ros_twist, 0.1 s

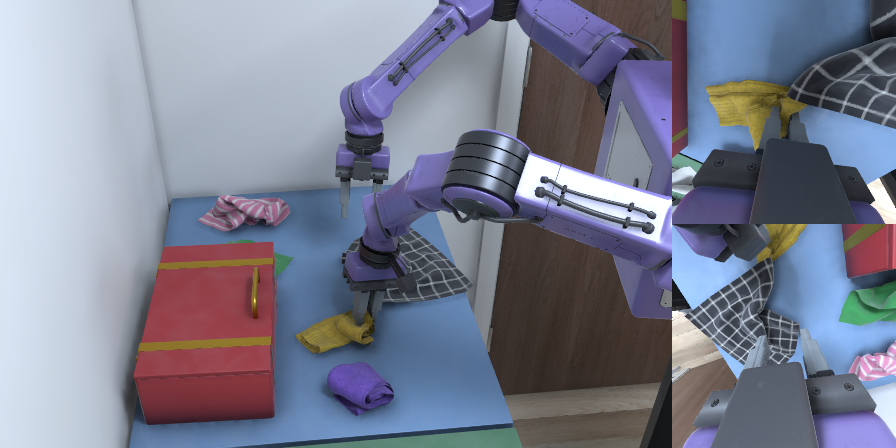R 531 -175 137, 4 18 -98, 100 4 5, 46. L 509 -13 24, 16 8 -98, -89 -41 -18, 14. Base. Camera 435 950 890, 10 -82 -57, -99 -11 -2

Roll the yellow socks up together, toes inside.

right_twist: {linear: {x: 0.000, y: 0.000, z: 0.000}, angular: {x: 0.00, y: 0.00, z: 0.00}}
right_gripper: {position: 0.046}
left_twist: {linear: {x: 0.006, y: 0.006, z: 0.005}, angular: {x: 0.00, y: 0.03, z: 0.00}}
left_gripper: {position: 0.014}
cmd_vel: {linear: {x: 0.000, y: 0.000}, angular: {z: 0.00}}
